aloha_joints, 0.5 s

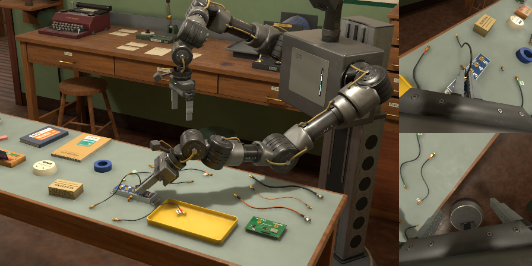R joints 116 11 -110 81 -80 27 158, 576 -124 152, 0 0 -100, 0 -100 0, 110. L joints 54 -7 7 56 -19 -65 -4, 831 143 39, 68 -27 -68, -37 -93 0, 7. Torso joints 613. Camera 1331 1506 849, -41 -82 -40, -90 45 2
[0.941, -0.120, 0.126, 0.985, -0.331, -1.129, -0.071, 0.07, 2.021, 0.192, -1.922, 1.411, -1.389, 0.476, 2.756, 1.00, 0.613]

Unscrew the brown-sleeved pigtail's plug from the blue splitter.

[1.101, -0.171, -0.611, 0.664, 0.525, -1.173, 0.476, 0.00, 2.020, 0.189, -1.924, 1.404, -1.390, 0.479, 2.751, 1.00, 0.612]
